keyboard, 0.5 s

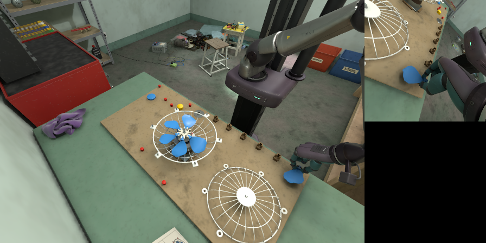R 404 579 265, 7 100 -7, -67 9 74, 2, tips 16 33 124, 17 55 124, 7 45 62, -10 43 56, -22 41 51. Base. Camera 626, -2 76 65, 100 3 0

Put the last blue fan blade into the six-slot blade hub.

> s2 i7 j7 x2
